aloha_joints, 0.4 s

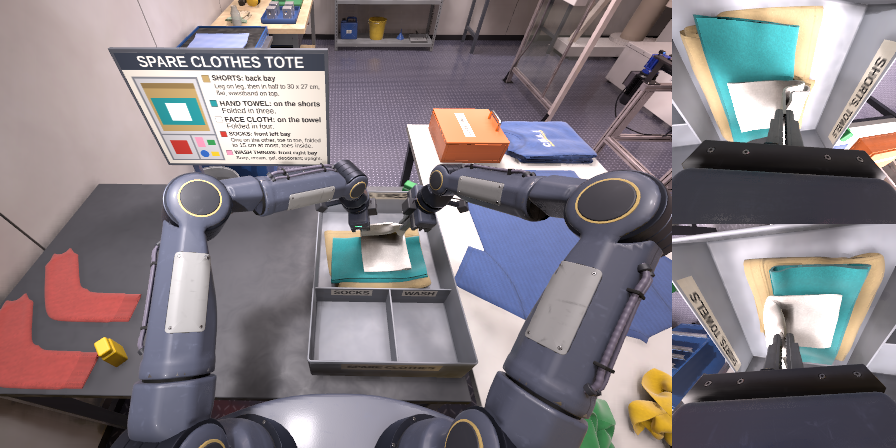R joints 17 47 22 82 -30 43 -77, 602 -193 151, 24 25 -94, -97 1 -24, 6. L joints -5 69 40 68 -61 53 -36, 602 -83 151, 23 -26 -94, 97 -1 24, 3. Torso joints 573. Base. Head 0 49. Camera 52 -1 784, 66 0 -75, 0 -100 0
[-0.083, 1.197, 0.690, 1.191, -1.065, 0.932, -0.634, 0.03, 0.305, 0.818, 0.385, 1.431, -0.521, 0.743, -1.350, 0.05, 0.573, 0.000, 0.000, 0.000, 0.001, 0.850]

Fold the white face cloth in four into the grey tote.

[-0.110, 1.141, 0.601, 1.373, -1.191, 0.773, -0.442, 0.00, 0.320, 0.753, 0.335, 1.628, -0.588, 0.512, -1.299, 0.04, 0.573, 0.000, 0.000, 0.000, 0.002, 0.848]
